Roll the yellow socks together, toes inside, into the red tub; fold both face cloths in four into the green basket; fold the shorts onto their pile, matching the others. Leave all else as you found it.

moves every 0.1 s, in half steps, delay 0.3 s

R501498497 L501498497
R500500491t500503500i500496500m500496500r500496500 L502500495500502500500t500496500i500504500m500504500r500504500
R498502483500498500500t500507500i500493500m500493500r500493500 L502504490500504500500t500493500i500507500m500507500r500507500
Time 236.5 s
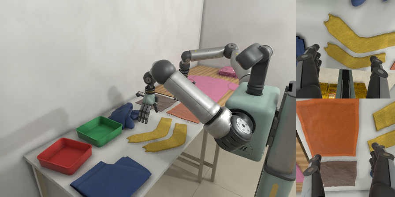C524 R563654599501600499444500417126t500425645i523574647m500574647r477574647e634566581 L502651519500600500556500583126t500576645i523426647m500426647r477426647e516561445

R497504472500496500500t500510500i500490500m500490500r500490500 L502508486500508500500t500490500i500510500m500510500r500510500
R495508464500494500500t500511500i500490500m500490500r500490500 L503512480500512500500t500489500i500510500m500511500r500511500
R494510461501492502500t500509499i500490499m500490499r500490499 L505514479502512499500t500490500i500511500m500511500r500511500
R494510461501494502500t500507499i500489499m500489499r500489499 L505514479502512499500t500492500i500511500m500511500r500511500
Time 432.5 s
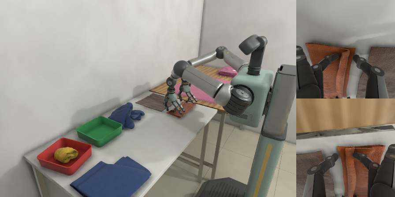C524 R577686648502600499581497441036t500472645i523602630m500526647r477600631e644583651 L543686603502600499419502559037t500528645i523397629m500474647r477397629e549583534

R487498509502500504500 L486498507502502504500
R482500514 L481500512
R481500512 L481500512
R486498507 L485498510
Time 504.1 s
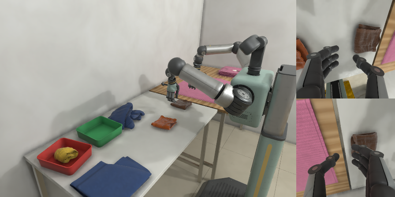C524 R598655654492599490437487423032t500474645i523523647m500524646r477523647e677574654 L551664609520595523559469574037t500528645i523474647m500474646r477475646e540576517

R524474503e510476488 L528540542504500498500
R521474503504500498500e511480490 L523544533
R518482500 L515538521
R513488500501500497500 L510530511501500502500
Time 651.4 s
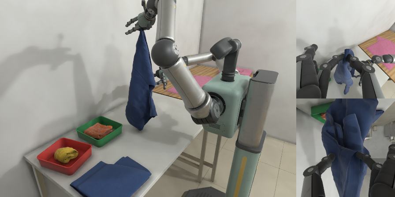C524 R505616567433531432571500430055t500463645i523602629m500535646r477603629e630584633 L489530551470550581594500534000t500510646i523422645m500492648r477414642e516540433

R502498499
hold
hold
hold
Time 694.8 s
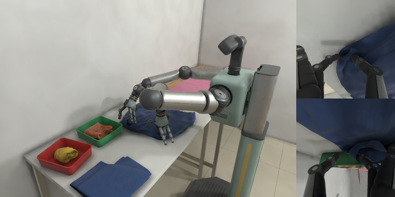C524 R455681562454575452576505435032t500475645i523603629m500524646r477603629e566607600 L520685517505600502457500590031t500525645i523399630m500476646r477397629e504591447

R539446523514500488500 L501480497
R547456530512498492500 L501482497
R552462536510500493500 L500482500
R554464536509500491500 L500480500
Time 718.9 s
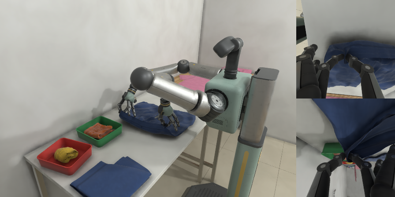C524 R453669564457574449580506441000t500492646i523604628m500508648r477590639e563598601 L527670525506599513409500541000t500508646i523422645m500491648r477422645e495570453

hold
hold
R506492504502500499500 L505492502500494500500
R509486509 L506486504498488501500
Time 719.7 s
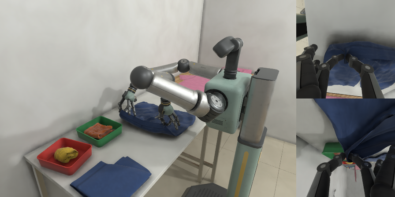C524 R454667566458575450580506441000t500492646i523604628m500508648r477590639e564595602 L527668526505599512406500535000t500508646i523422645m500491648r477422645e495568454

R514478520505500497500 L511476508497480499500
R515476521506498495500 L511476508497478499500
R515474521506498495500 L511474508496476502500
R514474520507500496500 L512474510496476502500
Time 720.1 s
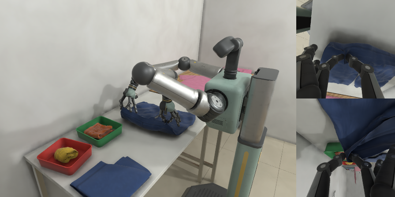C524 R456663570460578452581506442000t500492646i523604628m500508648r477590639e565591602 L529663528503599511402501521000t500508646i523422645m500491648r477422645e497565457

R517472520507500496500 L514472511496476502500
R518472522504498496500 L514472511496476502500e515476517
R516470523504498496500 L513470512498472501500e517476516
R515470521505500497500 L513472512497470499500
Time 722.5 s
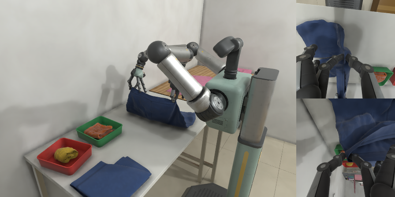C524 R470635591466588466582511444000t500492646i523604628m500508648r477590639e576568604 L541635542494600503443500418000t500508646i523422645m500491648r477422645e512547474

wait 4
R497504495 L499506494500494500500
R495512489 L496512488500490500500
R492516484497502499500 L492516484500488500500
R491518482 L491518482502484499500
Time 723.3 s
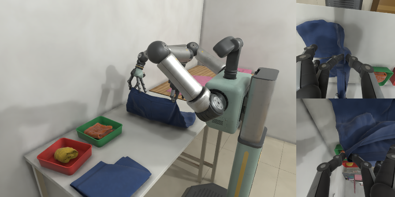C524 R470635591466588466582511444000t500492646i523604628m500508648r477590639e576568604 L541635542494600503443500418000t500508646i523422645m500491648r477422645e512547474

R491518482 L491520482501484497500
R491520482 L490522480499482498500
R488524481498502501500 L489526479499480498500
R487526479 L488526477500480500500
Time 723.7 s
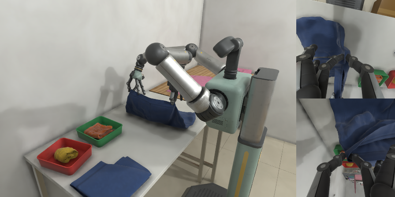C524 R468639588466587465582509443000t500492646i523604628m500508648r477590639e574571603 L539639539494600503452500412000t500508646i523422645m500491648r477422645e509549472

R487526479497500499500 L488528477500480500500e487514487
R488526477497500499500 L487528475499478498500
R488528477498502501500 L487528475499476498500
R486528478498502501500 L487530475500476500500
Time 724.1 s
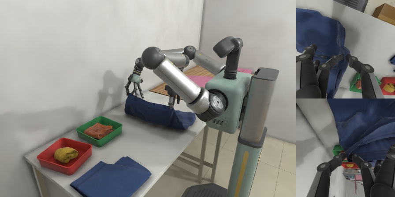C524 R465646583466587465581509443000t500492646i523604628m500508648r477590639e570575601 L535645535495600502466500406000t500507646i523422645m500491648r477422645e505553469

R486528476497502499500 L486532473499476498500
R485530474497502499500 L486532471499476498500
R486532473496502502500 L484532472500476500500
R486532473 L485532474500476500500
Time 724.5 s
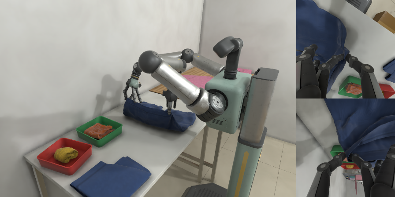C524 R462651579466587464581508442000t500492646i523604628m500508648r477590639e567579599 L532651530495600501481500402000t500507646i523422645m500491648r477422645e502556467

R487530475497500499500 L487532475499476498500
R487532475497502499500 L487532475501476497500
R488532477 L486534476502480499500e487522479
R488534477498502501500 L488534477503484501500
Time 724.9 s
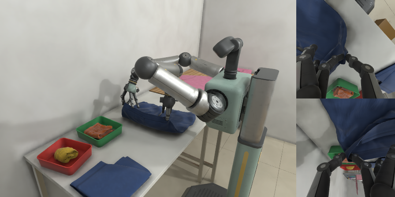C524 R458659573465586462580506441000t500492646i523604628m500508648r477590639e563585596 L529658524496600500500500400000t500507646i523422645m500490648r477422645e498562463

R490532480 L490532480503486501500
R490532480498502501500 L490534480502486499500
R491530482496502502500 L490532480502488499500
R493530481 L491530482504488498500
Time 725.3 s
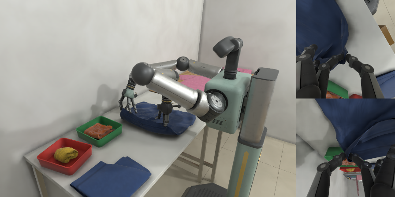C524 R454667567466585461580505440000t500492646i523604628m500508648r477590639e559593591 L525667518497600501517501401000t500507646i523422645m500490648r477422645e494569457

R494528483 L491530482502488499500
R492526484498502501500 L491528482503488501500
R494526483 L492526484503488501500
R495526485 L493524486502490499500
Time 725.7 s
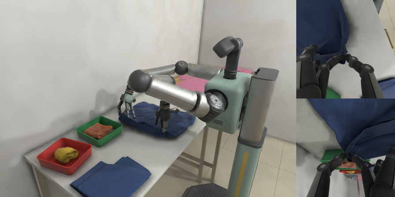C524 R452674563465585460579504439000t500492646i523604628m500508648r477590639e556599587 L522675514498600502526503404000t500507646i523422645m500490648r477422645e492575452

R495522487 L493522486502490499500
R496518488498502501500 L493520486502490499500
R496516488 L496518488502492499500
R497514490 L497516490500494500500
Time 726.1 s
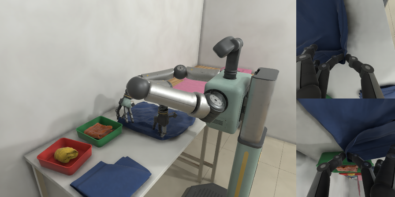C524 R449680559464584460579504439000t500492646i523604628m500508648r477590639e555603583 L520680511498600503534504406000t500507646i523422645m500490648r477422645e491580448

R502508495 L499510494501496502500
hold
R505498502 L503498501
Rr500505496
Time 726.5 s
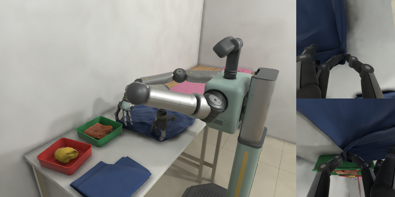C524 R448684557464584459578503438000t500492646i523604628m500508648r477590639e554608579 L518685508499600504539504408000t500507646i523422645m500490648r477422645e490584445

hold
hold
hold
R504498500t500507496i500499501m500478488r500508494
Rt500497499m500501498
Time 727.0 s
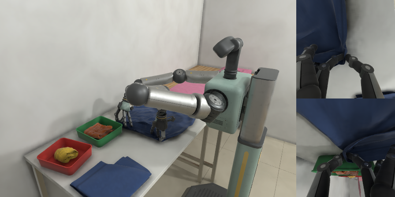C524 R448685557464584459578504438000t500492646i523604628m500508648r477590639e553608579 L518685508498600505540505408000t500507646i523422645m500490648r477422645e490584444

Rt500493498m500506497
R504498500500498500500t500489498m500511497
Rt500486498m500514498r500504497
Rt500487500m500513501r500504497
R504498500t500489501m500511502r500504496
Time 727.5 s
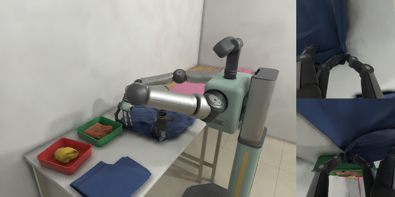C524 R447685557464584459578504438004t500488645i523603629m500510646r477597634e553608579 L518685508498600505540505408000t500507646i523422645m500490648r477422645e490584444

Rt500489501m500510501r500503497
R505498497500498500500t500489501m500511501r500504497
R505494497t500488500m500512500r500503498
R506492495497498499500t500489500m500510500r500504496
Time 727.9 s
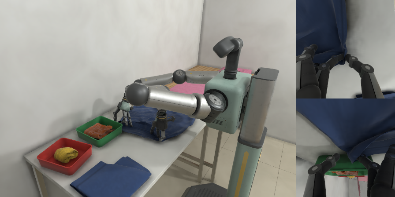C524 R447685557464584459579503439033t500475644i523603629m500525646r477599632e553609578 L518685508498600505540505408000t500507646i523422645m500490648r477422645e490584444

Rr500501499
R505494497r500502498
R505490497500498500500
R511484495501498497500
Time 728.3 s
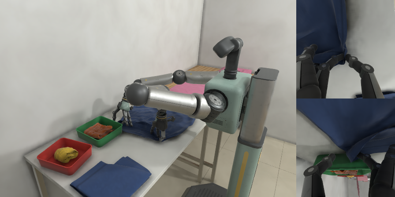C524 R448684556466584457580502440058t500462645i523603629m500537646r477601631e553609577 L518685508498600505540505408000t500507646i523422645m500490648r477422645e490584444

R515480495503498496500
R517476494504498496500
R517474494504498496500
R516474492504498496500
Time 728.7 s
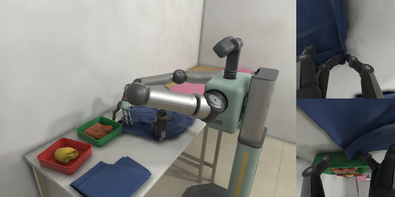C524 R448682555467584458581501441061t500460645i523603629m500538646r477601631e553608576 L518685508498600505540505408000t500507646i523422645m500490648r477422645e490584444

R514474493504498496500
R516476492504496496500
R516478492503498496500
R511486495
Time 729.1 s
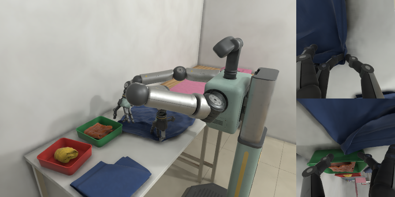C524 R451676553471587460582501442061t500460645i523603629m500538646r477601631e553602576 L518685508498600505540505408000t500507646i523422645m500490648r477422645e490584444

R506494499
hold
hold
hold
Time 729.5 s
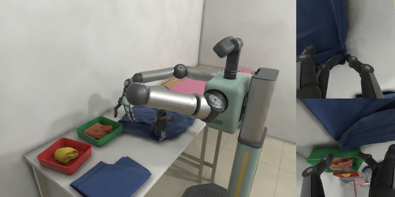C524 R452674552473588461582500443061t500460645i523603629m500538646r477601631e553599576 L518685508498600505540505408000t500507646i523422645m500490648r477422645e490584444

hold
hold
R504496500
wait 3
R514498497503512496500t500504500m500497500r500502498
R525496496504524491500t500505500m500495500
R530492498506528490500t500505500
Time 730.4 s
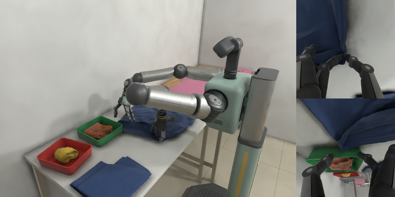C524 R452673552473588461582500443061t500460645i523603629m500538646r477601631e553599576 L518685508498600505540505408000t500507646i523422645m500490648r477422645e490584444

R530490498506530490500t500505500m500495500r500502498
R529492499506530490500t500505500m500495500
R528494497506528490500t500502500m500497500
R528494497506528490500t500510498i500498502m500485497r500500499
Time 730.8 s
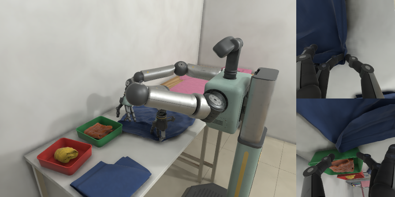C524 R457673552472591469571498430053t500463645i523603629m500534646r477600631e555592580 L518685508498600505540505408000t500507646i523422645m500490648r477422645e490584444

R528494497505530488500t500502500i500499500m500499500r500503498
R530498498503532487500t500507499i500499501m500490498r500502498e500486487
R532500497500534487500t500498501i500501499m500505502r500504496e501492493 Le502494504
R531500500498534487500i500503497m500504501
